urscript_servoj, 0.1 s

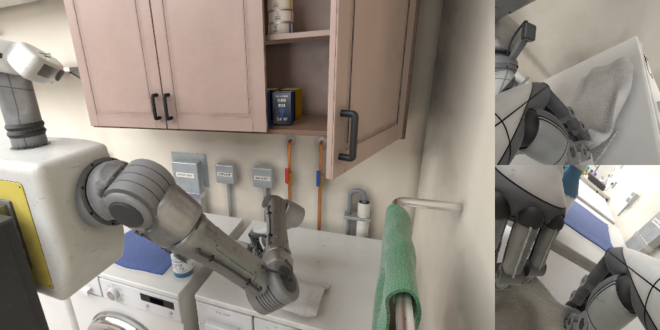R joints 21 34 -14 92 75 -82 -59, 590 -264 62, 2 9 -100, 17 98 10, 1, tips 16 34 133, 23 51 135, 6 50 135, -11 51 131. L joints 53 7 -91 89 10 -46 62, 471 -263 63, 9 -16 -98, -52 84 -18, 5, tips 17 -39 134, 25 -57 136, 6 -62 135, -12 -64 132. Torso joints 889. Camera -328 -644 754, 87 38 -32, 39 -92 -5
servoj([0.3710, 0.5911, -0.2434, 1.6123, 1.3087, -1.4226, -1.0291]) # right
rq_move(253) # right
set_thumb([0.016, 0.034, 0.133]) # right
set_index([0.023, 0.051, 0.135]) # right
set_middle([0.006, 0.050, 0.135]) # right
set_ring([-0.011, 0.051, 0.131]) # right
servoj([0.9293, 0.1163, -1.5939, 1.5572, 0.1678, -0.8006, 1.0785]) # left
rq_move(243) # left
set_thumb([0.017, -0.039, 0.134]) # left
set_index([0.025, -0.057, 0.136]) # left
set_middle([0.006, -0.062, 0.135]) # left
set_ring([-0.012, -0.064, 0.132]) # left
set_torso([0.889])

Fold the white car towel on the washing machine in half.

servoj([0.4032, 0.5644, -0.3019, 1.5733, 1.2767, -1.4302, -1.0600]) # right
rq_move(255) # right
set_thumb([0.017, 0.052, 0.127]) # right
set_index([0.021, 0.039, 0.129]) # right
set_middle([0.006, 0.045, 0.132]) # right
servoj([0.9188, 0.1183, -1.6017, 1.5604, 0.1945, -0.8742, 1.0951]) # left
rq_move(255) # left
set_thumb([0.019, -0.062, 0.125]) # left
set_index([0.022, -0.043, 0.130]) # left
set_middle([0.006, -0.055, 0.132]) # left
set_ring([-0.011, -0.059, 0.131]) # left
